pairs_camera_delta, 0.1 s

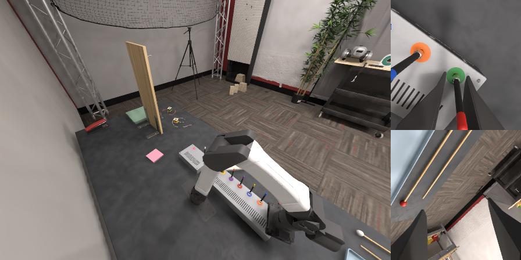R 600 390 281, 59 22 78, -15 -91 38, 75. L 308 323 540, 9 62 78, 92 25 -30, 24. Camera 656, 0 -77 -64

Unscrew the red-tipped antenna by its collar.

R: position x=+0 y=+0 z=+0 | L: position x=+0 y=-2 z=-1 rotation rx=-0.1 ry=+10.3 rz=+8.5
